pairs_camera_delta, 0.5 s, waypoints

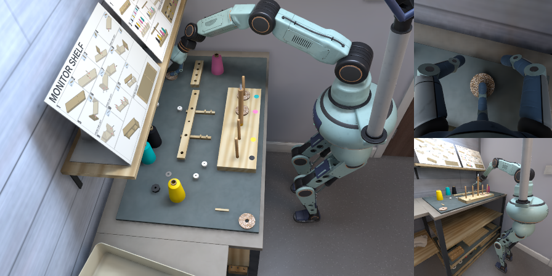R -202 -326 1711, -61 54 58, 29 -53 80, 71, tips 0 -45 146, 39 22 146, -36 19 146. Base. Camera 2053, -8 -61 -79

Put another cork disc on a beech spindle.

position x=+34 y=-38 z=+32 rotation rx=+0.2 ry=+3.6 rz=-2.7 grip=+9 thumb thumb_x=+0 thumb_y=+0 thumb_z=+0 index index_x=+0 index_y=+0 index_z=+0 middle middle_x=-10 middle_y=+9 middle_z=+1 | base forward=+0 left=+0 turn_left=+0.0
